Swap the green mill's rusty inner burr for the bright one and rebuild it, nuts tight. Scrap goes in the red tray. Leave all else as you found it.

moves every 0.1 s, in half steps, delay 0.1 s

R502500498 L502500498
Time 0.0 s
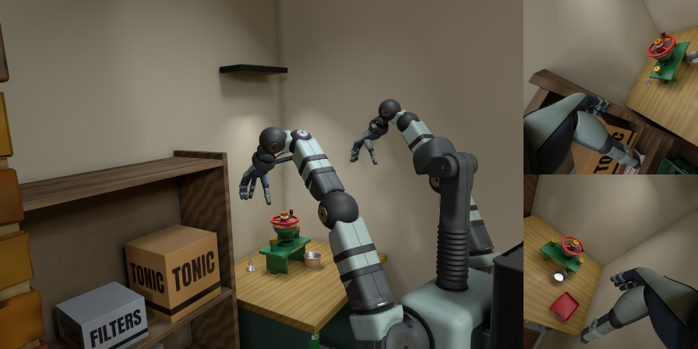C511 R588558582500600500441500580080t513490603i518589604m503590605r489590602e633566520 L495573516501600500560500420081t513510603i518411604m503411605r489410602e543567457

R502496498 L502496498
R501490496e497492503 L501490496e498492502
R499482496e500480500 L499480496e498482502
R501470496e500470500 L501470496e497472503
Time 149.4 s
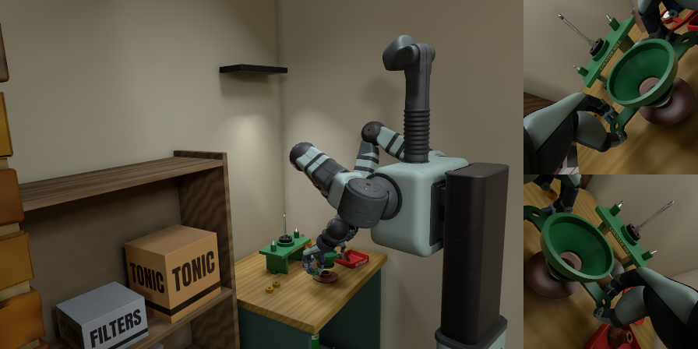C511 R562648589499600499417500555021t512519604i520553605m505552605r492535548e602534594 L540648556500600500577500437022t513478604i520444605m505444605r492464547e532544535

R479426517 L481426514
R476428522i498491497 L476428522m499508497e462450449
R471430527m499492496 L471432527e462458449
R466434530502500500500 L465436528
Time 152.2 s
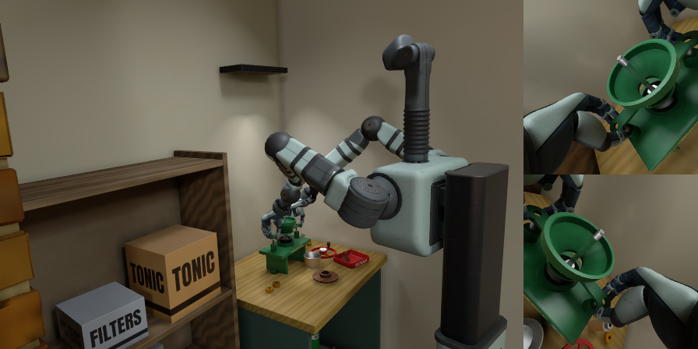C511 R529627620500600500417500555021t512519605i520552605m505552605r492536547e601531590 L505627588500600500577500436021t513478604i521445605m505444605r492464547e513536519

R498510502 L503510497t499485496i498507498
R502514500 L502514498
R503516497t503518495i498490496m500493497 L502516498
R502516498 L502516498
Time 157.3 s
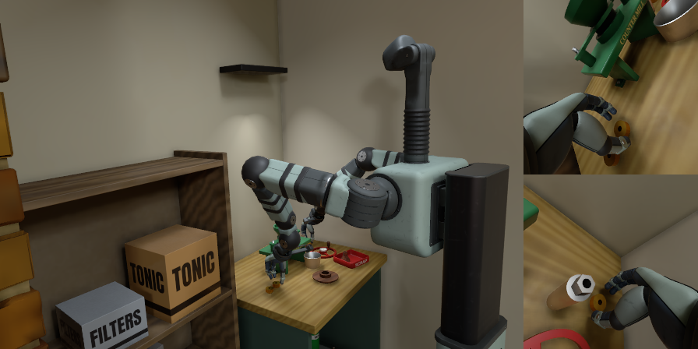C511 R544656653500600500456500590040t513513604i520565605m505566605r492534555e598561599 L506658560500600500556500417041t513488604i520434605m505435605r492466555e497551506

R503514497 L502514498
R503502497
hold
hold
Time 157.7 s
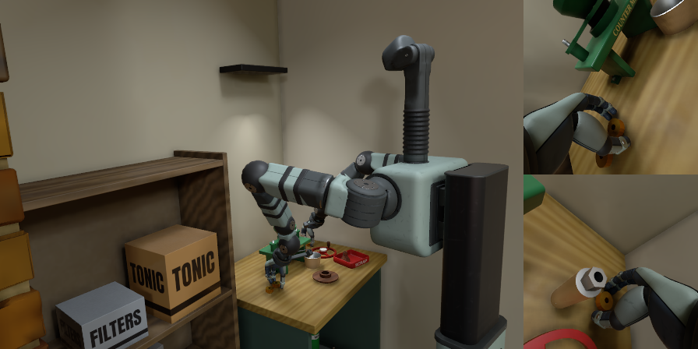C511 R544660653500600500456500590040t513513604i520565605m505566605r492534555e598564599 L506661560500600500556500417041t513488604i520434605m505435605r492466555e497554507

L500498498
Rt500502500i500498500m500498500 Lt500498500i500502500m501502500
Rt500505500i500495500m500495500 Lt500495500i500505500m501505500
Ri500495500
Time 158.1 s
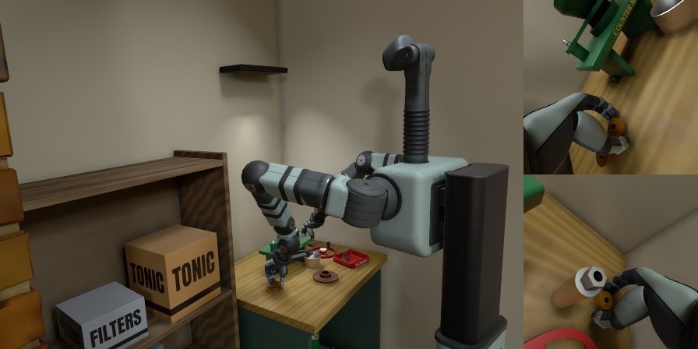C511 R544660653500600500456500590038t513514604i520564605m505565605r492534555e598564599 L506661560500600500556500417039t513487604i520435605m505435605r492466555e496554507

Rt500504500i500495500m500495500 Lt500495500i500505500m500505500
Rt500504500i500495500m500495500 Lt500496500i500505500m500505500
Ri500495500m500495500 Lt500496500m500505500
Rt500504500i500495500m500495500 Lt499496500i500505500m500505500
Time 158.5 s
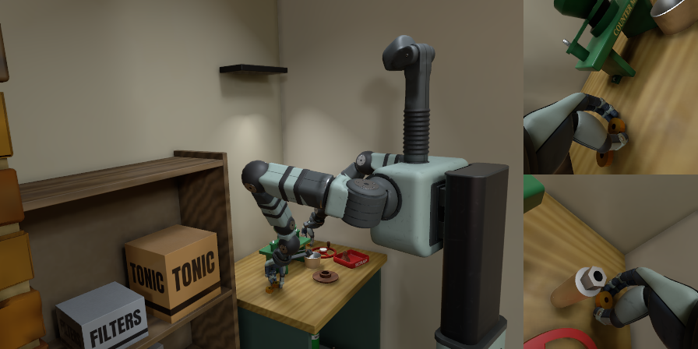C511 R545660653500600500456500590027t513519604i520558605m505558605r492534555e598564599 L506661560500600500556500417027t513481604i520441605m506442605r492466555e496554506

Rt500504500i500495500m500495500 Lt499496500i500504500m500505500
Rt500499500i500499500m500499500 Lt500501500i500504500m499500500
Rt501508498i499496498m500497498r500500499 Lt500501500i500505500
Rt501518495i499493497m500493496r500500497 Li500505500m500499499
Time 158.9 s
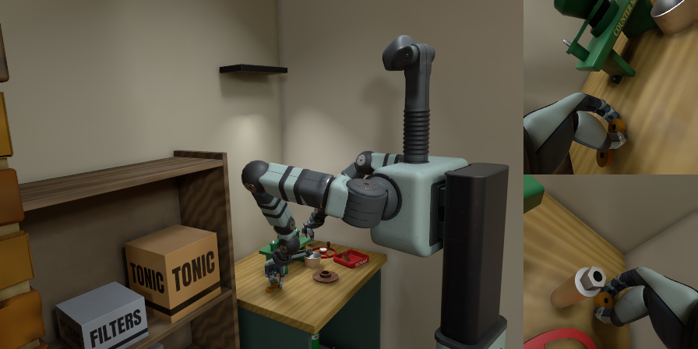C511 R544660653500600500456500590024t513519605i520555606m505555606r492534555e598564599 L506661560500600500556500417024t513481605i520446605m505443606r492466555e496554506

Rt502523493i499490497m500490496 Lt500498500i500501500m500501500
Ri499490497 Lt501490498i499502499m500504499
Rt502521493i498489497m500490496r500500498 Lt501486497i499503498m500506498r500500497
R502496498r500500498 Lt501488497
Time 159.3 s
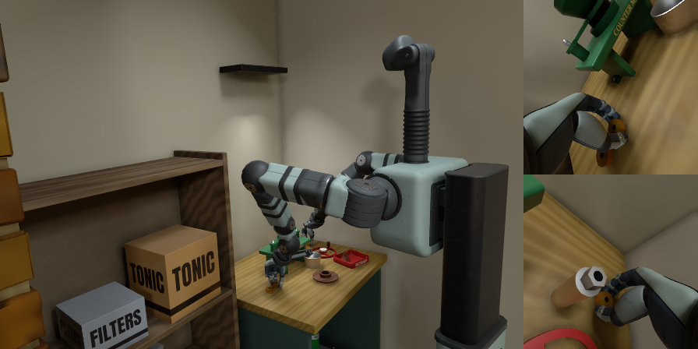C511 R545660653500600500456500590020t513522604i520555605m505555605r492534553e598564599 L506661560500600500556500417022t513480605i520447605m505444605r492466555e496554506

R502486498m499489496r500500498 L502488500t501487497i499506498m500506498
R502472498500498500500r500500498 L502472500500498500500t501486496i499507498m500507497r500500498e498486492
R501450496500484500500 L500450502500490500500t501485496i499508498m500508497r500500498
R498430492500466500500r500500498 L502432510500478500500t501484496r500500498
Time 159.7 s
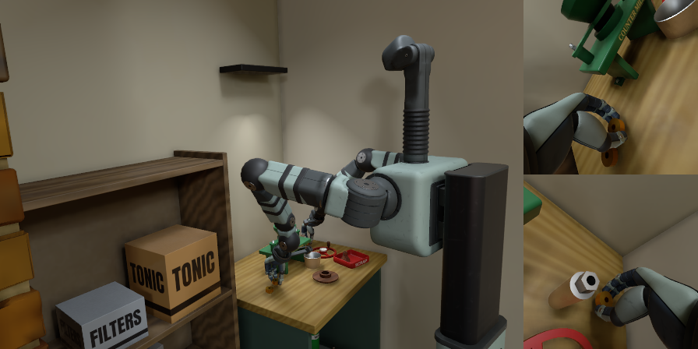C511 R544656653500600500454500589020t513522604i520555605m505555605r492534550e598561599 L506657560500600500558500418020t513479604i520447605m505444605r492466552e496552506

R496416482500454500500 L503416524500470502500r500500498
R492414473500450500500e536436504 L502408536500466502500t501483495i498508497m499509497r500500498
R485418460500448500500r500501499 L500410549500464500500t501481494i498509497m499510496r500500498
R479426449498448500500 L498414558500462500500t502479493i498510496m499511496r500499498
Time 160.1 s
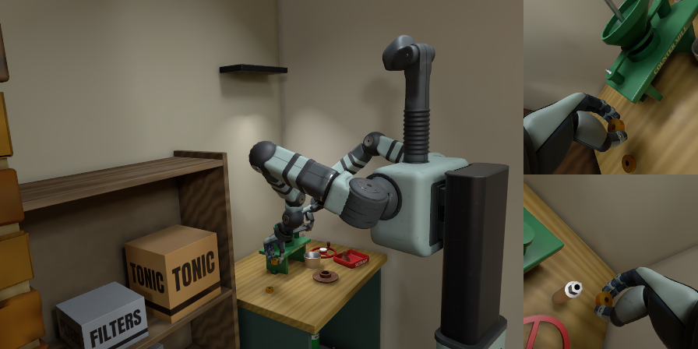C511 R542639649500600500427500568020t513522604i520555605m504555605r492534549e605546601 L506639566500600500574500433020t513479604i520448605m505445605r492466549e502541509

R472434439500450500500 L497420568500462502500t502478493i498511497
R471446431500450500500 L497434572500466502500
R467456423500448500500r500501499 L498464566500468500500r500499499
R467468423498450500500 L499496551500474500500
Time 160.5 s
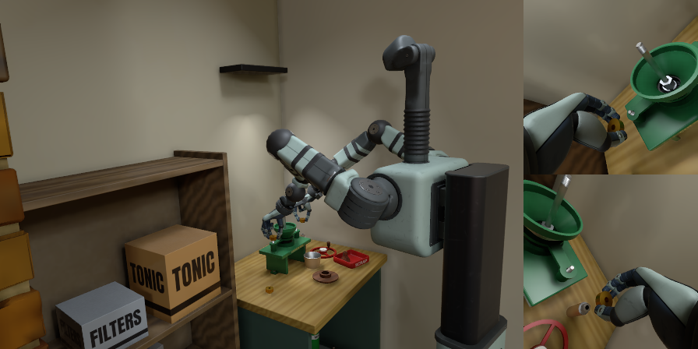C511 R536626635500600500406500535020t513522604i520555605m504555605r492535548e608535598 L505624582500600500590500456019t513478604i519448605m505445605r492465548e515534519

R467486425498454500500 L500512529500486502500
R472502437500460500500 L499512506
R483508461500476500500
R495508485 L499500496502500500500
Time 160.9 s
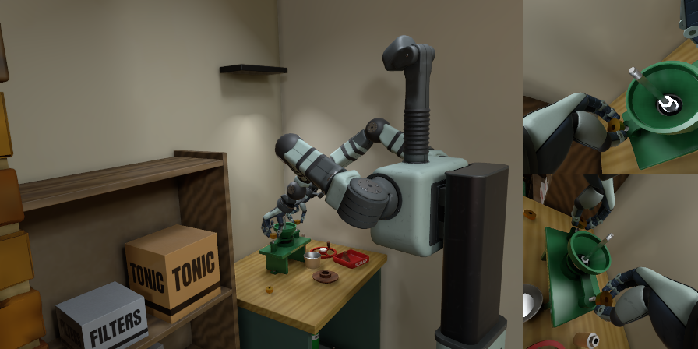C511 R530624621500600500400500503020t513522604i520555605m504555605r492536547e605533595 L505626587499600500593500465019t513478604i519448605m505445605r492464547e521538526

hold
R502502500500500500500
hold
R502498498t500520493r500501500
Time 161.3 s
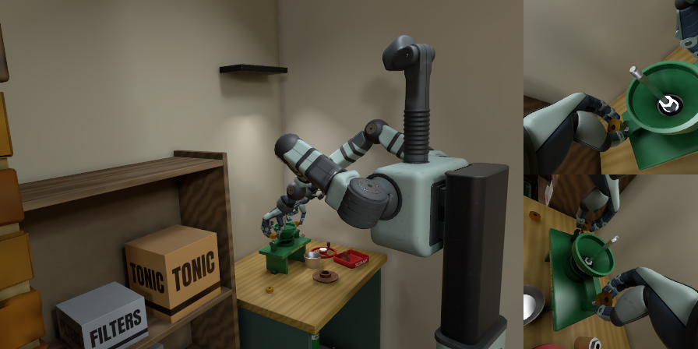C511 R529625620500600500400500501020t513522604i520555605m504555605r492536547e605535595 L505626587500600500594500465019t513478604i519448605m505445605r492464547e521538526

hold
hold
L501498496
L501498494t501479493i499510496
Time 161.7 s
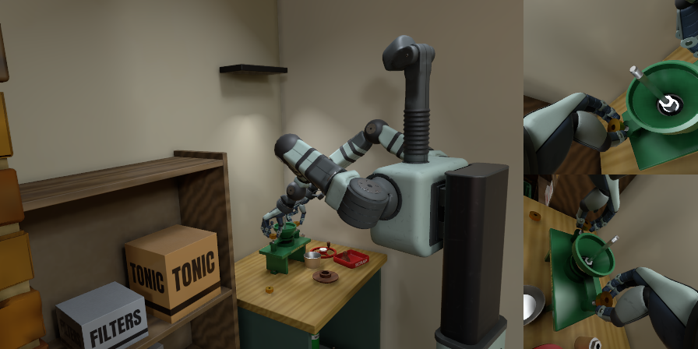C511 R529625620500600500400500501020t512522604i520554605m504555605r492536547e605535595 L505626587500600500594500465019t513478604i519448605m505445605r492464547e521538526

hold
hold
hold
L500498500
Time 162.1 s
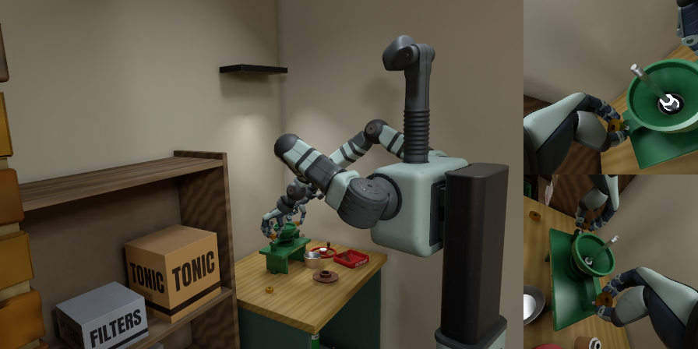C511 R529625620500600500400500502020t512522604i520554605m504555605r492536547e605535595 L505626587500600500594500465019t513478604i520449605m505445605r492464547e520538526

L500500502
R497502497 L501502504
R495506497 L500504502
R497510497t503521493 L500508500
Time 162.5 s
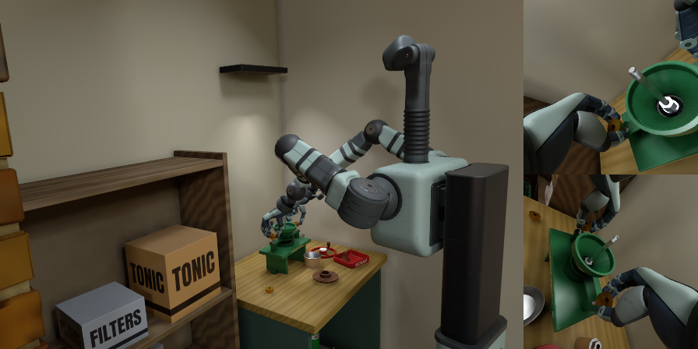C511 R529625620500600500400500502020t512522604i520554605m504555605r492536547e604535595 L505627588500600500594500465019t512478604i520449605m505445605r492464547e521539526

R500512498 L500512498
R500512498 L502512498
R502510498500504500500 L502510498500506500500
R502512498500530500500 L500508498500530500500e473502481
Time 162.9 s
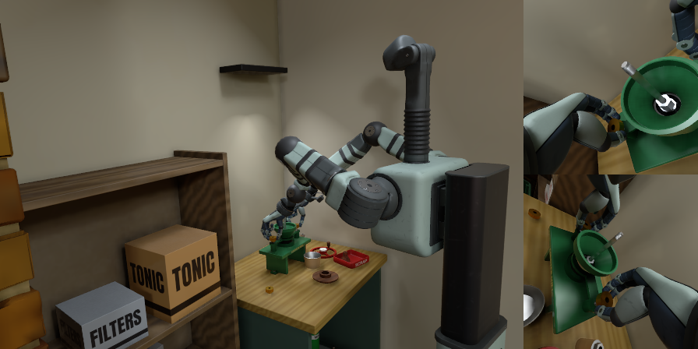C511 R529627620500600500400500502020t512522604i520554605m504554605r492536547e603537595 L505629588500600500593500464019t513478604i520449605m505445605r492464547e521540527

R500508498500556500500 L499504496500556498500e452490459
R499500496502572500500 L499500494500572498500
R500502498502580498500 L499502496498580500500
R500500498500578500500 L499500496498576500500
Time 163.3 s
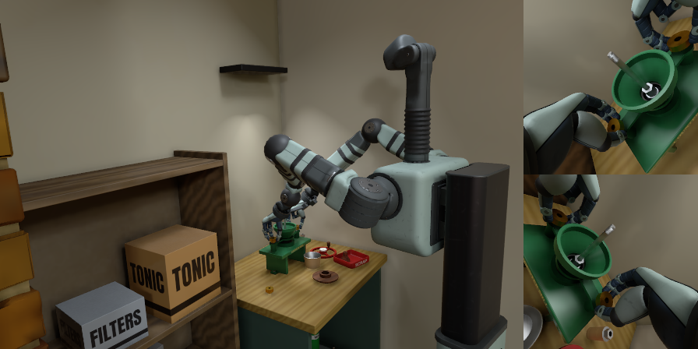C511 R529629620500600500410500544020t512522604i520554605m504554605r492536547e601533592 L505630588500600500569500428019t514478604i520449605m505445605r492464547e513538520

R500500498500568500500 L499500496500566498500
R500500498500542500500 L498500498500542500500t499479493
hold
R502500498 L498500498500502500500
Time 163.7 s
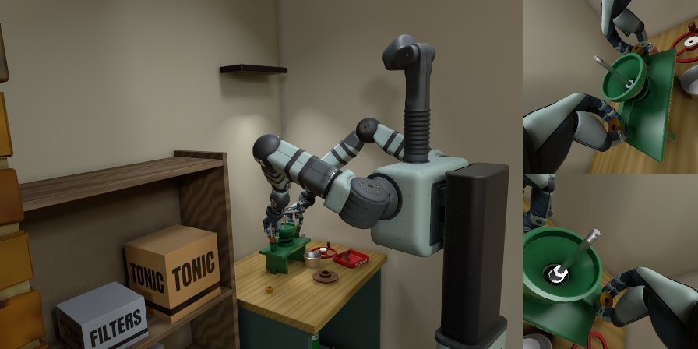C511 R528629620499600500434500575020t511522604i520554605m504554605r492536547e595533586 L505630588499600500536500407019t514478604i520449605m505446605r492464547e505537510

hold
R500502498t502516496i499492498m500492497 Lt498483495i498507498m500508497
R494500499t501506499i500497499m500497499 L498500498t499494499i499502499m500503499
R486500501500500498500t500499500i500501500m500501500 Lt500501500i500499500m500499500
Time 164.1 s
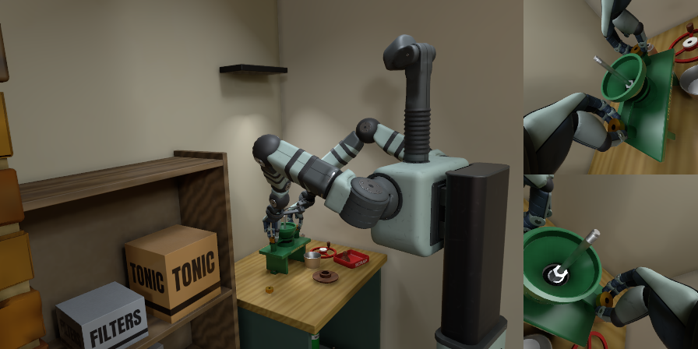C511 R528629620499600500434500575020t511521604i520553605m504554605r492536547e594533586 L505630588500600500536500407019t514478604i520449605m505445605r492464547e505537510

R477502505497500497500 L498502498496500499500
R469502509493498495500i500503500m500502500 L498504500491498496500t500501500m500499500
R469502517492488492500t502505499i500503500m500502500 L498504500489492494500i500499500m500499500
R475502524492478492500t501506499i500504500m500504500 L497504503487488495500t500503500i500497500m500497500
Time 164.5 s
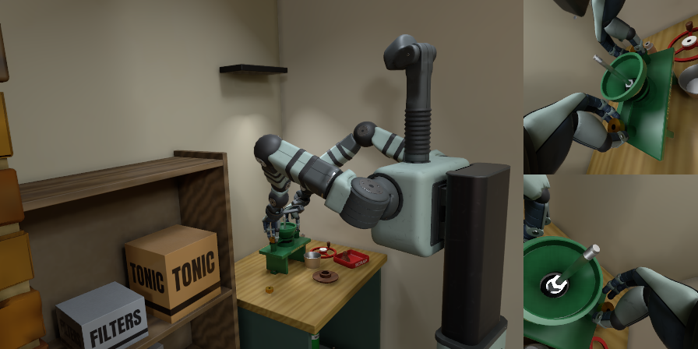C511 R524629621503600496433505574031t512512605i520555605m504555605r492536547e592536585 L505630588502600496537496407023t515481605i520447605m505444605r492464547e505537511

R485502526492474492500t499504499i500507500m500507500r500499502 L492502510487486495500t499506500i500491500m500493500r500501502
R496502528494472493500t497499499i500510500m500510500r500499504 L489500517491484496500t498510499i500486499m500491500r500501504
R509500525497472495500t495493499i500512500m501511500r500499504 L483498514496486499500t497512499i499486500m501489500r500502506
R519500520498472498500t494490500m501509500r500499505 L477496507498486500500t497509499r500501505
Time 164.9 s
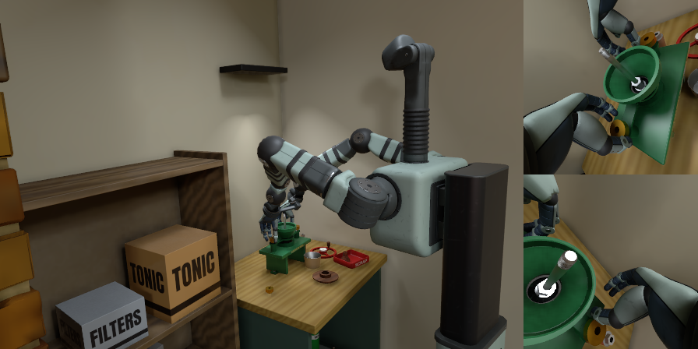C511 R520630625510599492420513559034t517516604i520563605m504564605r492535550e590541587 L503631590507599488546487412043t515491604i521436605m505436605r492465549e509538515

R525500511500472500500t492487500r500499504 L475496509500486500500t497504499r500500504
R526502496500470500500t491484500r500499504 L481498516500486500500t498501500m500498500r500500503
R522502481500470500500t494482500 L488496519500484502500t499498500
R516502472500474500500t499484500 L499496523502486502500t501495500
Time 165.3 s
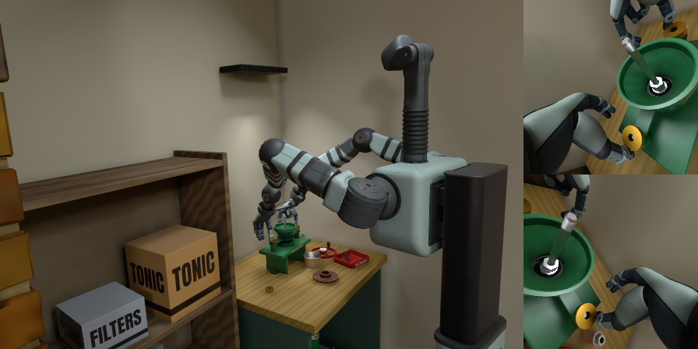C511 R523630627513599494410514541046t508512603i520570605m505571605r492534555e593541590 L497631592508599488556485418058t509500604i520430605m505430605r492466555e510540518

R505500468500484500500t502489500 L511496524502492500500t504494500
R496498472500494500500t504496500 L521498520t508494501
R489498478t504505501 L532500514t511496501
R487498487t504509501 L540500504t515497502
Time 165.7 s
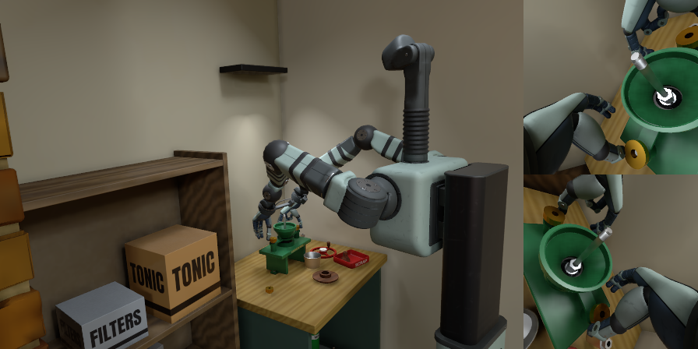C511 R523630621513599496406514532060t509498603i520570605m505571605r492534555e594539590 L497631596508599489560486421050t501493602i520430605m505430605r492466555e512542522

R483498498t504511501 L541500493t519500502
R481498508t503513500 L535502484t522506503e495502495
R485498518t500513500 L521506473t519516502
R493498524t497513500 L503508467t510520501
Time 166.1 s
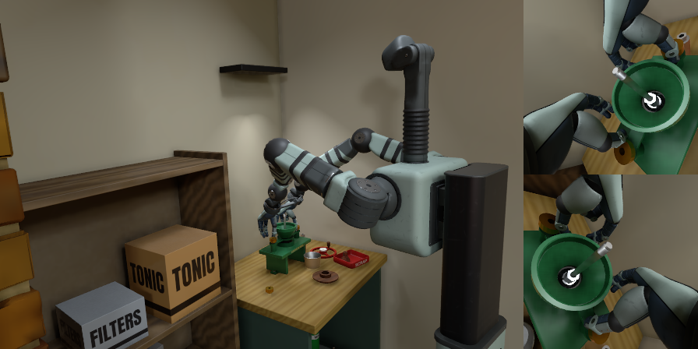C511 R519630620513599495406514532054t518504604i520570605m505571605r492534555e592541588 L503630595509599489559486421037t519479604i520430605m505430605r492466555e513540521

R504498530t494509500 L485502477t503516500
R516500533t491506500 L479500488t498510500
R526502527t490501500 L478500501t496505500
R534502513t491496500 L482498510t493500500
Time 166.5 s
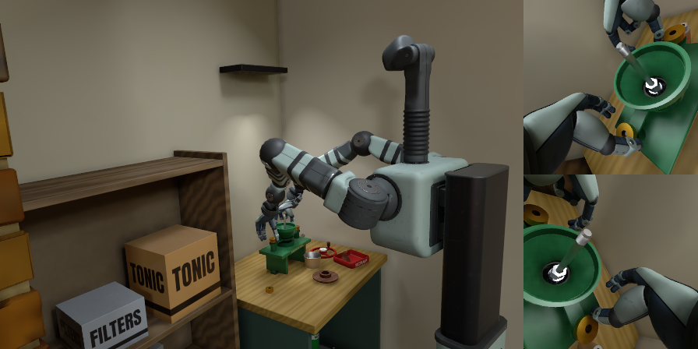C511 R519630625513599496406514532040t516518604i520570605m505571605r492534555e591544589 L499631590509599489560486421060t525502604i520430605m505430605r492466555e510540518

R532502495t493492500 L488496519t492494501
R523502483t496489501 L491496524t491490501
R511502473t500487501 L496496528t491485501
R497502470t504489501 L502496528t493480501
